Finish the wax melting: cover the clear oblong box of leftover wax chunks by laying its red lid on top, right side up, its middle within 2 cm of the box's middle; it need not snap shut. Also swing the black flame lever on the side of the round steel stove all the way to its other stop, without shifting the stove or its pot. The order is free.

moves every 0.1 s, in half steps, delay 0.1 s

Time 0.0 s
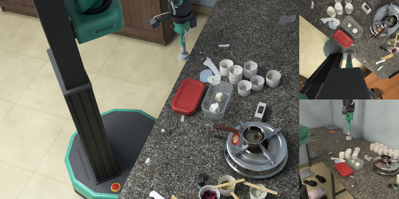C550 R502777530500600500539501408040e453653559

hold
R500512504
R502530511
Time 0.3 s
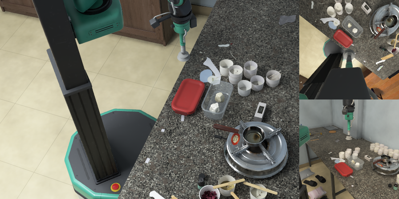C550 R502777530500600500539500408040e453653559

R504552519
R504572527
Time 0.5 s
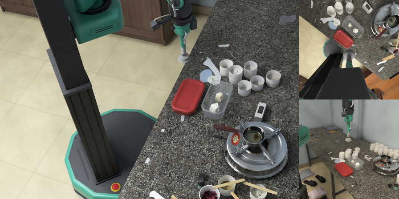C550 R502781531499600500539501408040e455654558

R504584531
R504588531
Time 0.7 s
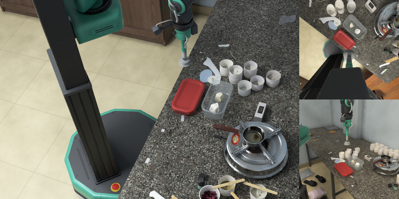C550 R502790535499600500539501408040e460657557

R504590531
R504590527
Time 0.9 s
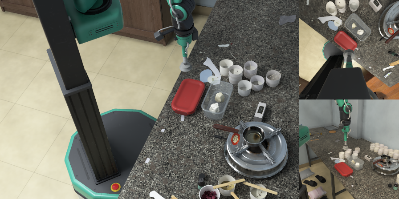C550 R503800538499600500539501408040e466662555

R503588521499500497500
R501590517
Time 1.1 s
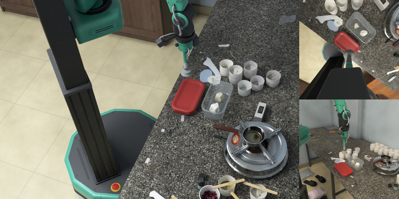C550 R503812541499600500539501408040e475671553

R500586514
R501584510
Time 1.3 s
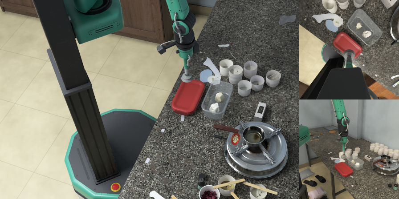C550 R503820543499600500539501408040e478675553

R501572506
R500550504
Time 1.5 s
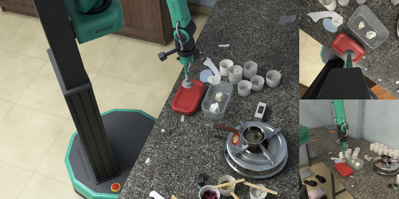C550 R504829544499600500539501408040e483683552

R499528502
R498510499
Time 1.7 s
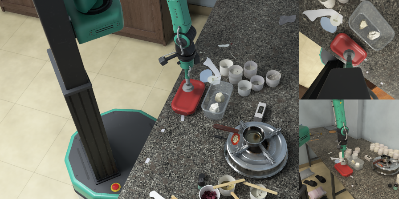C550 R504834544499600500539500408040e486689551

hold
hold
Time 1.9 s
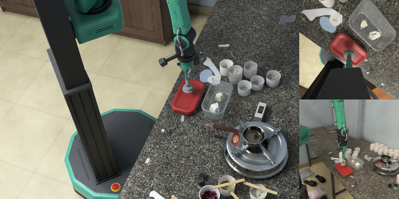C550 R504835544500600500539500408040e486689550

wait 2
R500514500
R500530500
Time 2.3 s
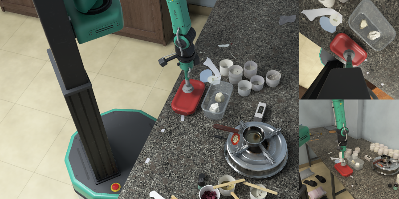C550 R504835544500600500539500408040e486690550

R499540502
R500542500500500500460
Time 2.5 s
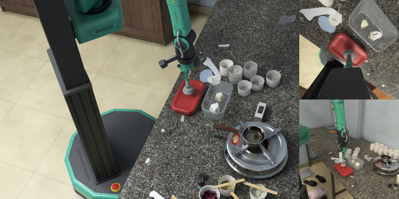C550 R504839544500600500539500408040e488694550

R499536502
R500526500
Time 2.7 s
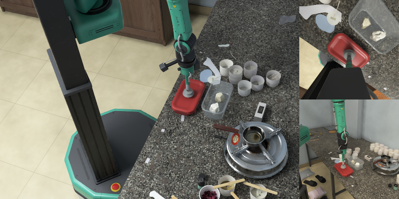C550 R504843544499600500539500408040e488697549

R500512500499500497500
hold
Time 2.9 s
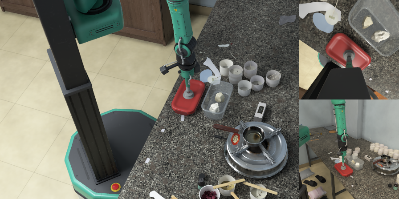C550 R504846544500600500539500408040e489700549

hold
hold
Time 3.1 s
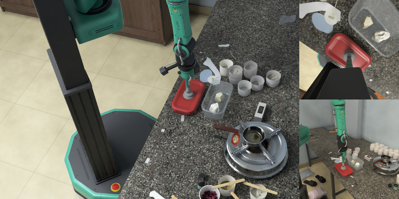C550 R504846544501600500539500408040e489700549

hold
hold
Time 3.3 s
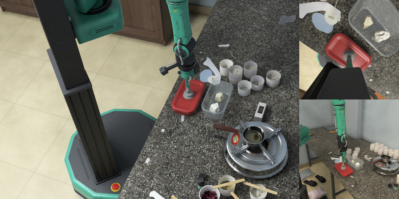C550 R504846544501600500539500408000e489700549

hold
hold
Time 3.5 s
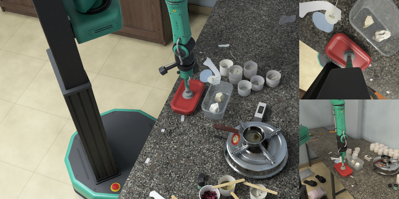C550 R503846544501600500539500408000e489700549

hold
hold
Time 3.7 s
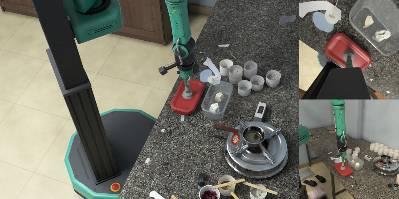C550 R503846544501600500539500408000e489700549

hold
R504500498
hold
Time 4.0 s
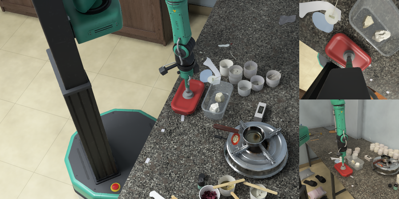C550 R504846544501600500539500408000e489700549

R504502498
hold
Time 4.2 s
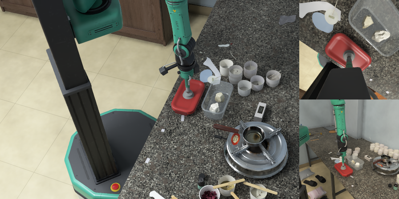C550 R504846544501600500539500408000e489700549

hold
R503482499
R503460499
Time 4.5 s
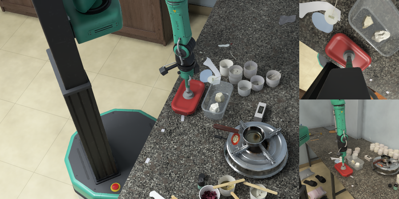C550 R504846544501600500539500408000e489700549

R506438499
R510426495
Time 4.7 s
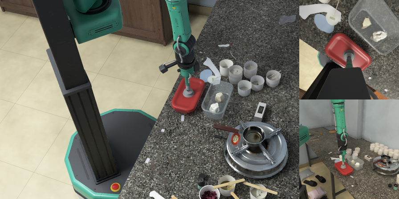C550 R504842544501600500539499408000e488696549

R530428486
R549442479
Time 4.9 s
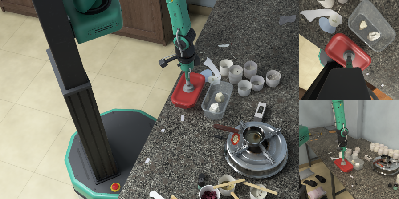C550 R505831543501600500539499408000e484686551

R572466470
R582488465
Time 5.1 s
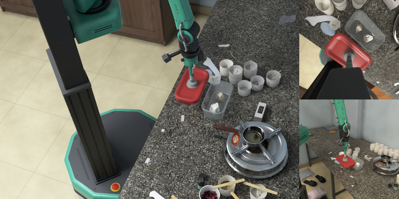C550 R510826541501600500539499408000e484684551

R585500464
R578506467
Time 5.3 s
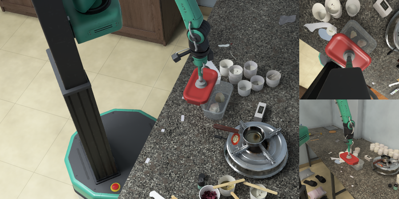C550 R519825538500600500539500408000e486686550

R557514477
R535520487
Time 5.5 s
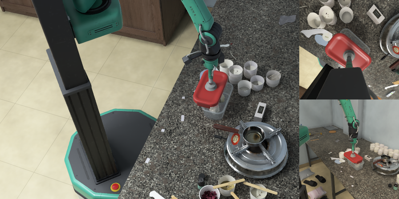C550 R527825534500600500539500408000e488690549

R516514494
R507506497
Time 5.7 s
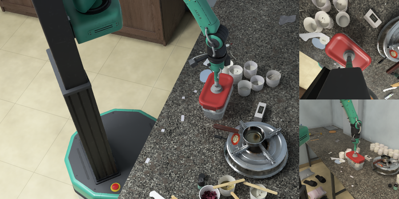C550 R531827533500600500539500408000e490694549

hold
hold
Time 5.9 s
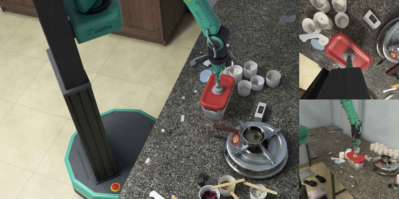C550 R532828532501600500539500408000e490694549

R500512500
R500524500499498502500
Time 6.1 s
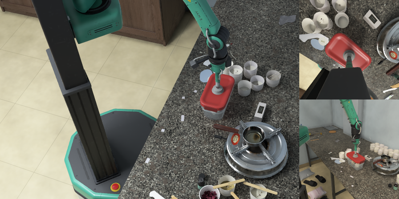C550 R532828532501600500539500408000e490694549

R502526501
R503522499
